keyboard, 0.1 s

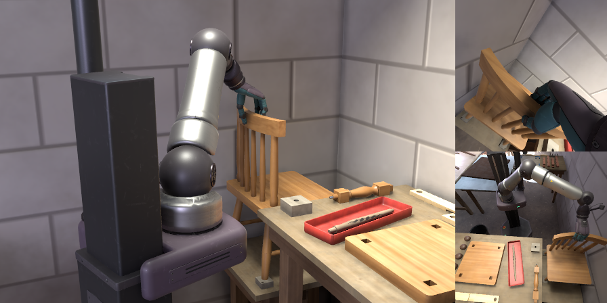R 70 364 1686, 1 100 3, 88 -3 48, 23, tips 16 26 125, 20 65 126, 4 64 125, -12 62 122, -28 62 109. Base. Camera 595, 0 27 96, 100 1 0

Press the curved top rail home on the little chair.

> z25 thumb 0 -5 0 index 1 5 0 middle 0 4 0 ring 0 3 0 little 0 4 1
